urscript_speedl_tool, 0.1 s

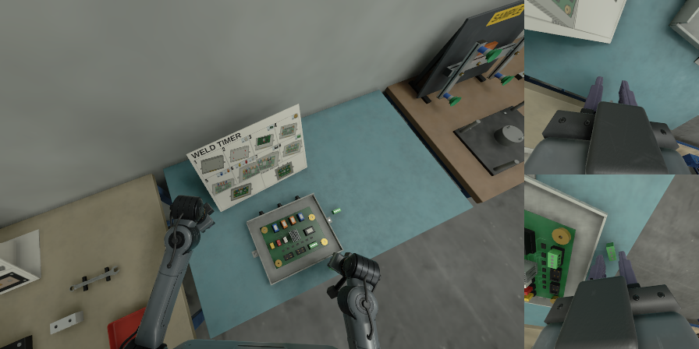R 263 816 -34, 0 100 0, 83 0 -55, 27. L -203 777 121, 0 100 0, 65 0 -76, 32. Base. Camera 1714, 0 93 36, 100 0 0

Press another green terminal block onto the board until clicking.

speedl(in_tool([0.001, 0.002, 0.065, 0.00, 0.00, -0.05]), a=5) # right
rq_move(182) # right
speedl(in_tool([0.000, 0.000, 0.000, 0.00, 0.00, 0.00]), a=5) # left
rq_move(169) # left
set_base([0.000, 0.000, 0.00])
